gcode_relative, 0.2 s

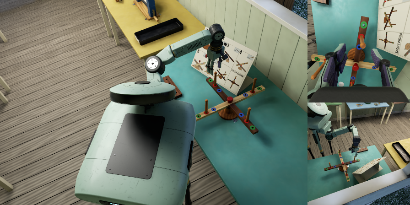R 681 -241 257, 0 0 -100, 73 -69 0, 60. Base. Camera -476 -281 1317, 61 24 -75, 22 -97 -14

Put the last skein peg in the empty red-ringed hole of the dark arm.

G91 G1 X-25.7 Y13.1 Z23.3 A0.0 B0.0 C0.0 S59.9
